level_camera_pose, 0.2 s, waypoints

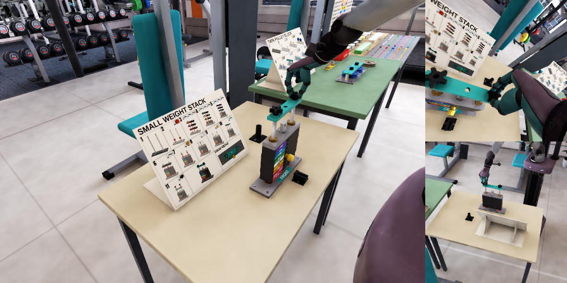R 260 333 759, 0 100 -1, -59 0 81, 12, tips 12 33 124, 24 57 126, 6 62 124, -10 43 55, -22 42 51. Base. Camera 640, -3 56 83, 100 5 0
R565583440500600499441500581012t500500500i500500500m500500500r500500500l500500500 B500500500

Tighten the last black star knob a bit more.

R565583440499600500431500572000t495500499i498501499m499503500l501499500
